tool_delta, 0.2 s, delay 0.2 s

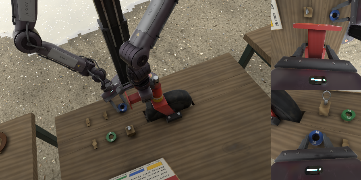R -190 868 441, 46 68 -57, -78 0 -63, 46. L -51 706 392, 3 100 0, -32 1 95, 72. Base. Camera 1614, -11 84 53, 99 13 0

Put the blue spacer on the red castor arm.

R557490454500500500494 L496499434500500500528 B500500500
